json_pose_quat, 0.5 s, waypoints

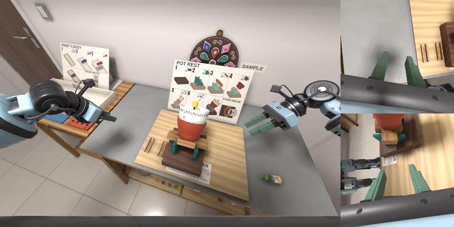R 465 -306 957, -10 72 -68, 92 -20 -35, 46. L 526 249 955, 43 -32 -85, -59 -81 1, 34. Base. Head 0 47. Camera 178 0 1345, 68 0 -73, 0 -100 0
{"right": {"position": [0.465, -0.306, 0.957], "rotation": [0.357, -0.753, -0.522, -0.179], "gripper": 0.046}, "left": {"position": [0.526, 0.249, 0.955], "rotation": [0.089, 0.914, -0.297, 0.263], "gripper": 0.034}, "base": [0.000, 0.000, 0.000], "head": [0.000, 0.819]}

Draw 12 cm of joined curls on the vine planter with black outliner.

{"right": {"position": [0.369, -0.451, 0.880], "rotation": [0.305, -0.710, -0.573, -0.273]}}
